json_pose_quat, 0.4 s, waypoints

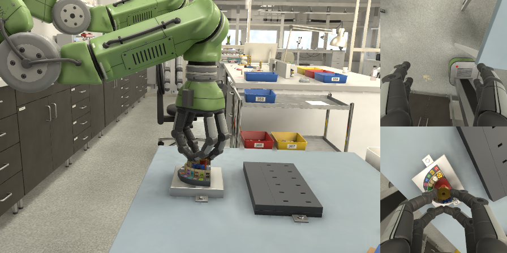R 490 -130 73, -1 0 -100, 77 -64 -1, 19, tips 18 -17 146, 18 18 146, -18 5 142, -18 -5 142. L 454 333 157, 0 0 -100, 0 -100 0, 126, tips 18 74 147, 18 -74 147, -18 -74 147, -18 74 147. Base. Camera 413 -822 298, 8 97 -24, 100 -8 2
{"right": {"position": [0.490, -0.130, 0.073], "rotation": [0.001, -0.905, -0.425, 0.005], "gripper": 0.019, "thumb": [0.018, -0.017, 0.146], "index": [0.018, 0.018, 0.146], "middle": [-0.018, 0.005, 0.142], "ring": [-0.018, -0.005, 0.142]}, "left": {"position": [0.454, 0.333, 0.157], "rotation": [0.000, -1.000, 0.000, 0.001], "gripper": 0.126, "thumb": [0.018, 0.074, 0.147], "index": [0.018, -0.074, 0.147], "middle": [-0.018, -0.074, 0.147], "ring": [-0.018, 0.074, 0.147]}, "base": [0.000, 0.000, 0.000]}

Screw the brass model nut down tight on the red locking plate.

{"right": {"position": [0.490, -0.130, 0.074], "rotation": [0.001, -0.906, -0.424, 0.003], "gripper": 0.021, "thumb": [0.019, -0.018, 0.146], "index": [0.018, 0.019, 0.146], "middle": [-0.018, 0.006, 0.142], "ring": [-0.018, -0.006, 0.142]}, "left": {"position": [0.453, 0.332, 0.157]}}
